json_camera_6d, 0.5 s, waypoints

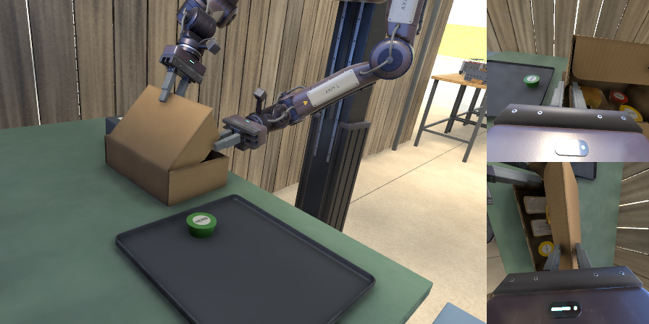R -181 -151 882, -34 93 -11, -54 -29 -79, 29. L -66 -41 835, -71 36 -61, -71 -37 60, 14. Base. Camera 408, 11 -92 -39
{"right": {"position": [-0.181, -0.151, 0.882], "rotation": [0.771, 0.215, -0.599, -0.536, -0.288, -0.793], "gripper": 0.029}, "left": {"position": [-0.066, -0.041, 0.835], "rotation": [0.005, -0.857, -0.516, -0.708, -0.367, 0.603], "gripper": 0.014}, "base": [0.000, 0.000, 0.000]}

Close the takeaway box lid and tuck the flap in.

{"right": {"position": [-0.175, -0.137, 0.897], "rotation": [0.781, 0.217, -0.586, -0.478, -0.397, -0.784], "gripper": 0.028}, "left": {"position": [-0.032, -0.046, 0.858], "rotation": [-0.038, -0.846, -0.532, -0.685, -0.366, 0.630], "gripper": 0.017}, "base": [0.000, 0.000, 0.000]}
